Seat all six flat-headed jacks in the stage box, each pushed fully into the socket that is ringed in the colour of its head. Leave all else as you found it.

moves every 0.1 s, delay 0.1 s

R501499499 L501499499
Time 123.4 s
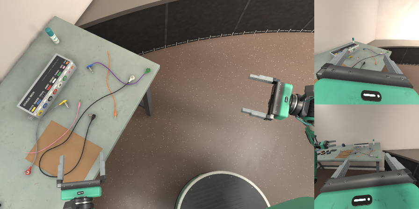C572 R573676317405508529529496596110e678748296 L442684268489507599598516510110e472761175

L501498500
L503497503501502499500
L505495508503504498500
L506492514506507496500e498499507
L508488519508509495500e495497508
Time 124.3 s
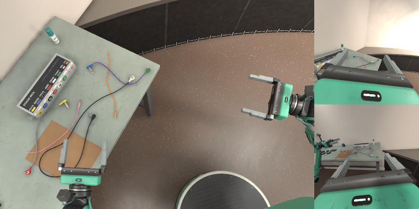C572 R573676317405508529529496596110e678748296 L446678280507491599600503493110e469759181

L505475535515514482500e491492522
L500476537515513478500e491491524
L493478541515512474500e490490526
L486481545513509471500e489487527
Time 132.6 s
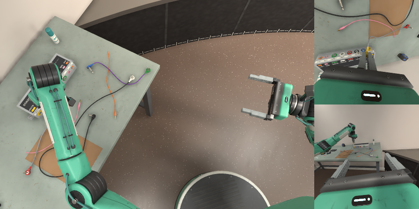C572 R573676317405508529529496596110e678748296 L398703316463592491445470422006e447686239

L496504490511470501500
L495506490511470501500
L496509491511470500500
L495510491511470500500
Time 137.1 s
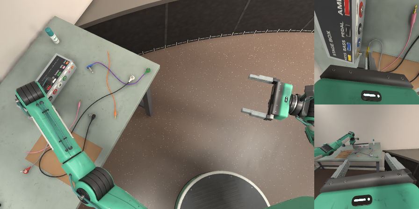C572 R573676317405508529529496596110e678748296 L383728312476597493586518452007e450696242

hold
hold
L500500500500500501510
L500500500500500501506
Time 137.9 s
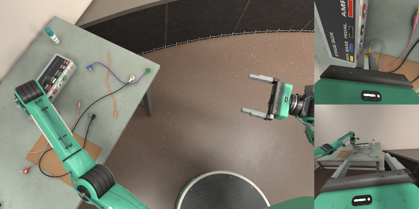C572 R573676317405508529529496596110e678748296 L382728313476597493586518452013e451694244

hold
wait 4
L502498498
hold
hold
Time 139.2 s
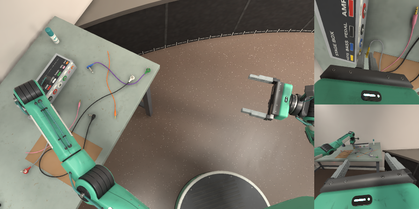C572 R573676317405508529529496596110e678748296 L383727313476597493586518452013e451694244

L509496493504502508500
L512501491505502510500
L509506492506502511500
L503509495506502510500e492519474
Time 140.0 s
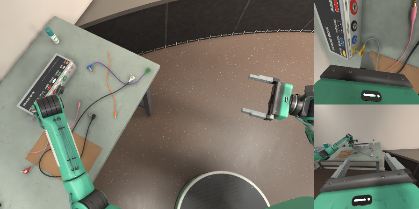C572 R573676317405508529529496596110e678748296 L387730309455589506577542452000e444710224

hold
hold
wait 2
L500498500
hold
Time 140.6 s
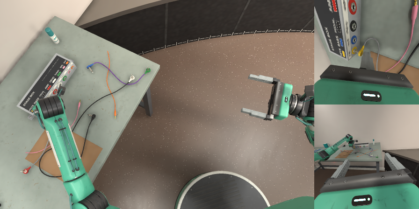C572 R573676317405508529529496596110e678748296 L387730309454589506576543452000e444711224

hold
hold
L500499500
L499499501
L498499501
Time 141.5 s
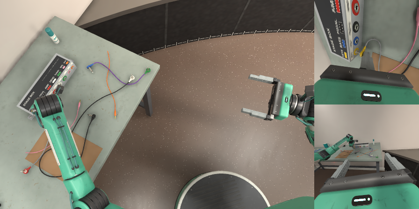C572 R573676317405508529529496596110e678748296 L385730311454589506576542452000e444710226

L495498503
L495498503
L493498503
L492498504
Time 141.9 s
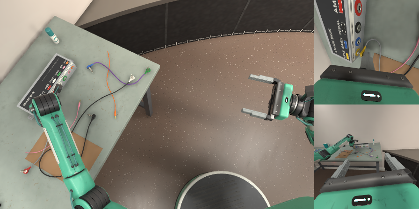C572 R573676317405508529529496596110e678748296 L383730311455589505577542451000e445709228

L493499504
L494499503
L495498503
L495498503
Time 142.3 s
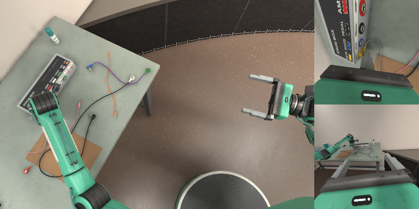C572 R573676317405508529529496596110e678748296 L381730312455589505577542452000e446708229

L494498503
hold
L500500500500500500500
L500499500501500501500
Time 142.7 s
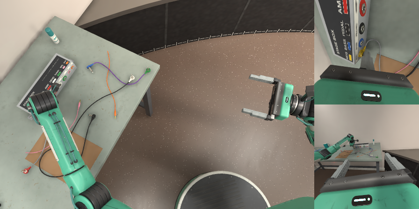C572 R574676317405508529529496596110e678748296 L381730312456589504577541451000e446707231

hold
hold
L499499500
R501499499
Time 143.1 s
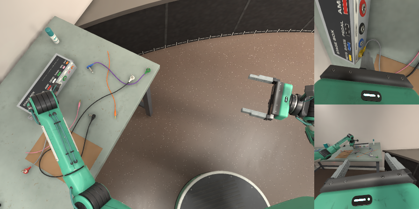C572 R573676317405508529529496596110e678748296 L381730312455589504577541452000e446708230

L499498500501500501500
L502498499502500501500
L505497497502501501500
L510494493499504500500
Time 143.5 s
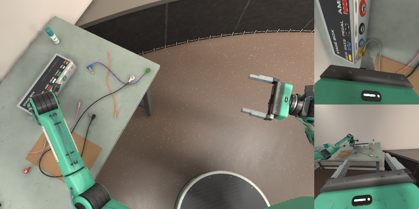C572 R573676317405508529529496596110e678748296 L381730312455589506577542452000e446708229

L512490489496509500521
L509484487494516498500
L504480486491524497500
L500476486489528496500
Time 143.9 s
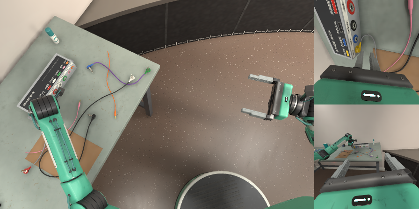C572 R573676317405508529529496596110e678748296 L385726308457590508568537437021e443709224

L498477485488530496500
L496478484490531497500
L495480482490531497500
L494482481491531497500
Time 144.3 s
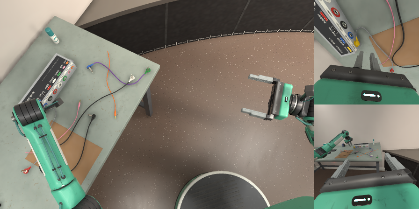C572 R573676317405508529529496596110e678748296 L384717302465593510534522409021e440703220

L494485481492531497500e494486488
L492487479492532497500
L491488479493532498500
L491490480494532498500
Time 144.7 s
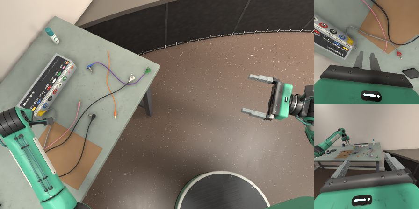C572 R573676317405508529529496596110e678748296 L380712293475596512490509401021e437697214

L491491479495532498500
L491493478495532498500
L490495478496532499500
L490497479497533499500
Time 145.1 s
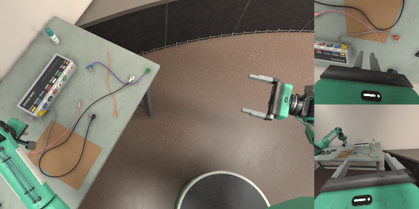C572 R573676317405508529529496596110e678748296 L376709285484598514446503416021e436693209

L490499479497533499500
L490501479498533499500
L490502480499533499500
L491503480500533499500
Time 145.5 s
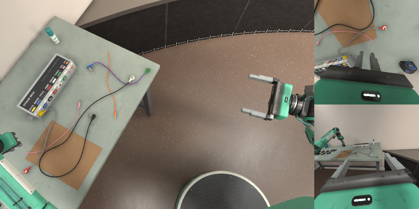C572 R573676317405508529529496596110e678748296 L371709276494598516413502451021e435691206

L491505481501532500500
L491507482502532500500
L492508483502533500500
L493509485503533500500
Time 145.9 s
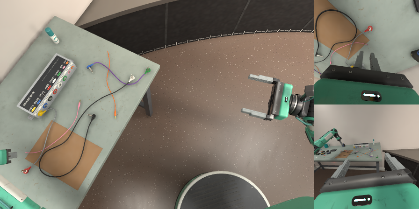C572 R573676317405508529529496596110e678748296 L366712268503598518400504496021e434689204

L494511486504532501500
L495513487504531501500
L496513488504530501500
L498509492504524501500
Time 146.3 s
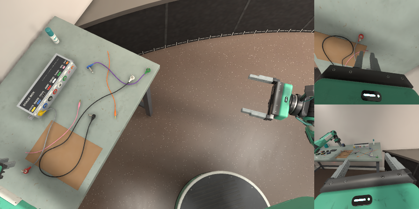C572 R573676317405508529529496596110e678748296 L363718263512597520409503542021e434688205

L500506494503516501500
L501502496501508501500
L501500498500503500500
hold
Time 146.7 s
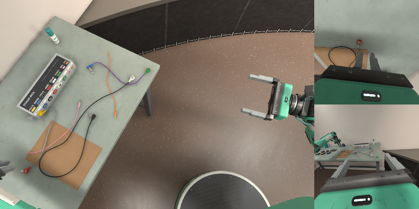C572 R573676317405508529529496596110e678748296 L362721261516597520420500560021e435687207

hold
hold
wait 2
L503498499
hold
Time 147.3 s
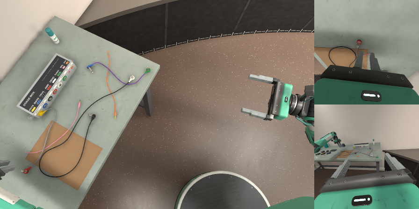C572 R573676317405508529529496596110e678748296 L362721261516597520420501560021e435686208

hold
L502499499
hold
L502500499
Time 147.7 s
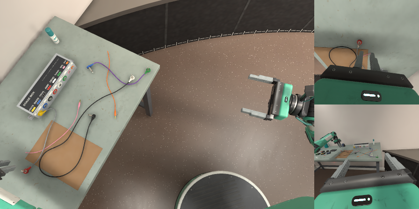C572 R573676317405508529529496596110e678748296 L363721261516597520420501560021e435687207

L502505499500503500500
L502511499500506500500
L503518499501507500500
L504520497501507501500
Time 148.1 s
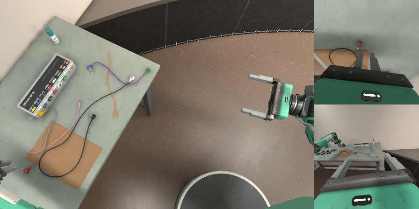C572 R573676317405508529529496596110e678748296 L363723261517597520422501563021e435687208

L506514494
L508506492500502500500e498508482
L510500490
L511499490
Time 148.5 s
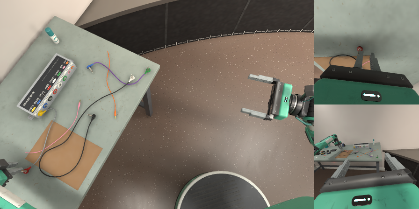C572 R573676317405508529529496596110e678748296 L365730259518597519427500568021e434692202

L510500490
L510502490
L509503491
L508504492
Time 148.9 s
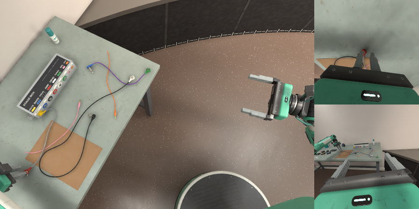C572 R573676317405508529529496596110e678748296 L369731255518597519427500569021e434695192

L506504495
L505502497
L502500498
hold
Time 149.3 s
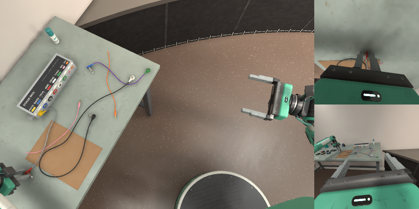C572 R573676317405508529529496596110e678748296 L371733253518597519427501568021e434695187

hold
L502499500500500500479
hold
L502498499
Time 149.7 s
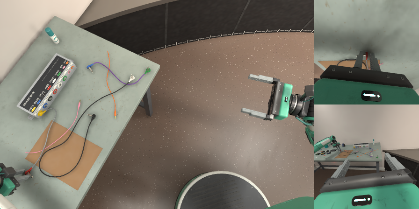C572 R573676317405508529529496596110e678748296 L371733253518596519427501568019e434695187

hold
L501498499
hold
hold
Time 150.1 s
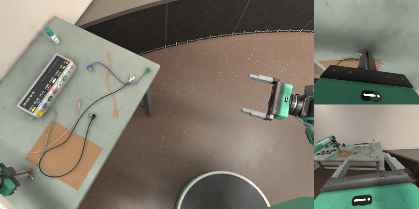C572 R573676317405508529529496596110e678748296 L371733253518596519427501568006e434695187

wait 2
L502495499500499500500
L503490499500497500500
L506482499499491499500
L510475499499483496500
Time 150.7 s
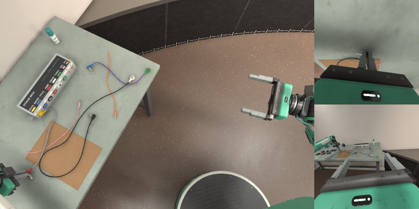C572 R573676317405508529529496596110e678748296 L371732253518596519426501567006e434695186

L514471501499477494500
L517471502499472493500
L519473507498470492500
L520475510498470492500
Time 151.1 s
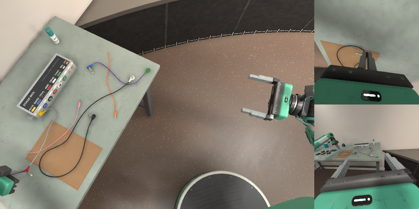C572 R573676317405508529529496596110e678748296 L376721254518596523409508540006e434692181

L521477515498471491500
L521479518498471491500
L521481522498470490500
L521484524499470490500e499500508
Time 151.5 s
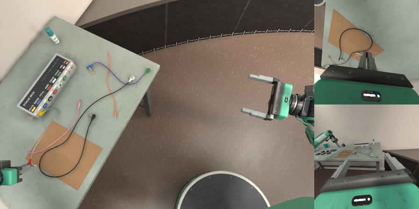C572 R573676317405508529529496596110e678748296 L384712260518594528402520498006e434692180

L521487527499471490500
L520488528498471489500
L520490531498471488500
L520492533498471488500
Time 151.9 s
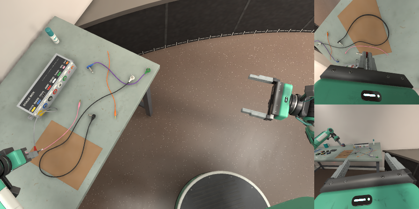C572 R573676317405508529529496596110e678748296 L393706273519592534419534452006e433693186

L519495534498471489500
L518497534498471488500
L517499535498471487500
L516501536498472487500
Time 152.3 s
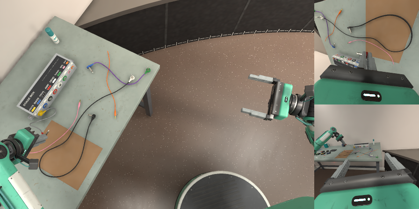C572 R573676317405508529529496596110e678748296 L400705286519590539448543426006e434695193

L514504536498472487500
L513505535498472486500e505506522
L511507535498472486500
L509509534498473486500
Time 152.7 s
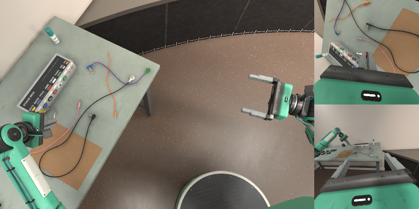C572 R573676317405508529529496596110e678748296 L405706301519588544491546412006e435698204

L507512533498473485500
L504513531499473485500
L502515529498473485500
L499518527498473485500
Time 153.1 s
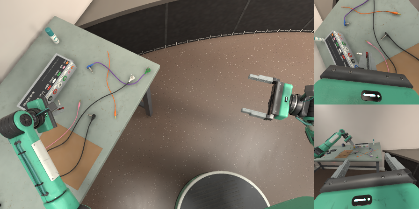C572 R573676317405508529529496596110e678748296 L408712317520584550541539418006e439702216

L497520525498473484500
L494522522498474484500
L492523519498475484500
L490522515498477485500
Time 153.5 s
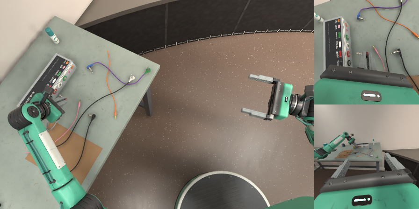C572 R573676317405508529529496596110e678748296 L406720327520582554573524436006e441705222

L492517510499482488500
L495511506499489493500
L498505502500495497500
L500502500500498499500
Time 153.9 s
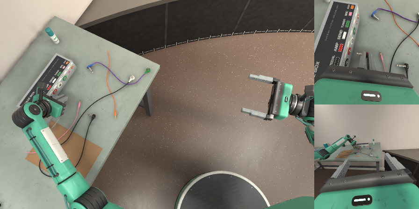C572 R573676317405508529529496596110e678748296 L402728332519579558591508459006e444707227

hold
hold
L501500501497500503500
L500498502494500505500
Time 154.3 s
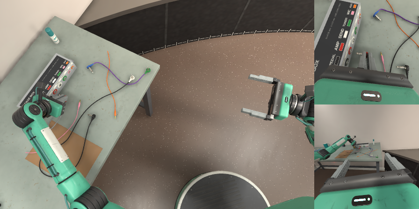C572 R573676317405508529529496596110e678748296 L402728332519579558591508460006e444707226

L499498503490500508500
L498498504488500509500
L498498504489500508500
L499498502492499506500
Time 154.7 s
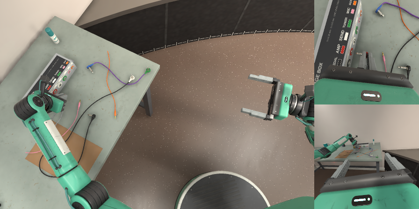C572 R573676317405508529529496596110e678748296 L401728334511587547591511459006e446702232

L500498500496499504500
hold
hold
hold
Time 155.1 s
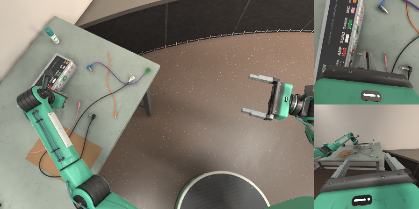C572 R573676317405508529529496596110e678748296 L400728334505591541590513459006e447699236

hold
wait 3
L501498500500500500508
L500498500500501501500
L499498500
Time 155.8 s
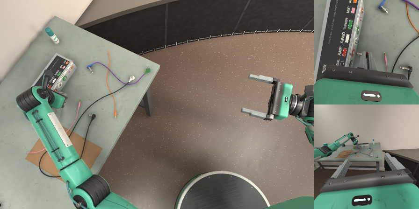C572 R573676317405508529529496596110e678748296 L400728334506591541590513459006e447699236

L498498500501500501500
L498498501
L498498501
L498498501
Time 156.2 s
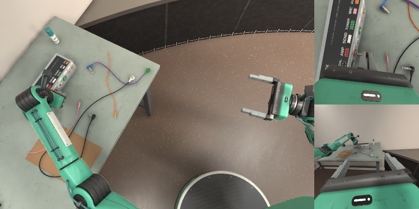C572 R573676317405508529529496596110e678748296 L399728335505591541590514459006e447699237

L499497500
L500496499
L500495499
L499495499
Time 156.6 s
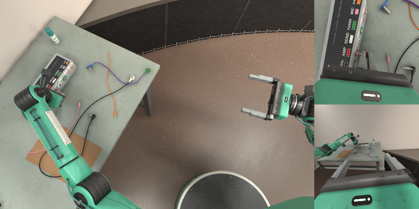C572 R573676317405508529529496596110e678748296 L397727335505591541590514459006e448697238

L498496500
L498498501500500500497
L498499502
L498499501
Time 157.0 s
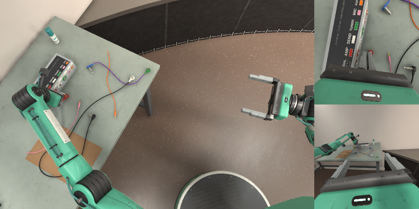C572 R573676317405508529529496596110e678748296 L396726336505591541590514459004e448696240

hold
hold
hold
hold
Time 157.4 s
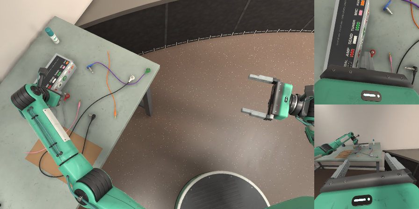C572 R573676317405508529529496596110e678748296 L395727336505591541590514459000e449694241

hold
hold
hold
hold
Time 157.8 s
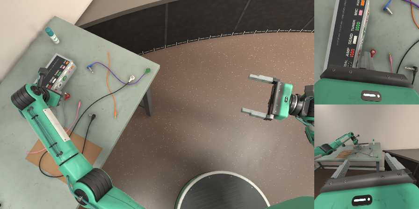C572 R573676317405508529529496596110e678748296 L395727336505591541590514459000e449694241

hold
hold
hold
hold
